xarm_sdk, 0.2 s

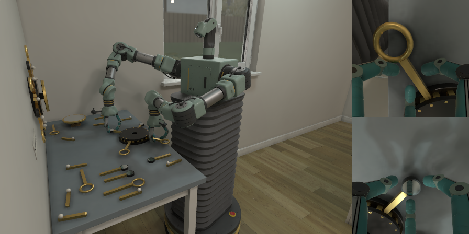R 445 -384 870, 1 0 -100, -83 -56 -1, 48, tips 0 -32 146, 28 16 146, -27 16 146. L 324 -105 853, -2 3 -100, 92 38 -1, 38, tips 0 27 133, 23 -14 132, -23 -14 133. Base. Camera 1035 756 1404, -66 -66 -35, -71 71 1
right.set_servo_cartesian([445.0, -384.1, 870.4, -179.7, -0.3, -55.9])
right.set_gripper_position(285)
right.move_thumb(0.0, -31.7, 146.2)
right.move_index(27.6, 16.1, 146.3)
right.move_middle(-27.4, 16.0, 146.5)
left.set_servo_cartesian([323.6, -104.9, 852.7, -179.7, -2.2, 112.4])
left.set_gripper_position(228)
left.move_thumb(0.0, 27.3, 133.0)
left.move_index(23.1, -13.6, 132.3)
left.move_middle(-23.2, -13.9, 132.7)
base.move(0.0, 0.0, 0.0)

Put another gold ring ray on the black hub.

right.set_servo_cartesian([444.2, -383.9, 897.4, -179.8, -0.3, -55.9])
right.set_gripper_position(284)
right.move_index(27.3, 16.0, 145.5)
right.move_middle(-27.3, 15.5, 146.8)
left.set_servo_cartesian([322.8, -103.8, 867.1, -179.7, -2.2, 112.4])
left.set_gripper_position(230)
left.move_index(22.6, -13.6, 132.1)
left.move_middle(-23.5, -14.0, 132.8)
base.move(0.1, 0.0, 0.0)
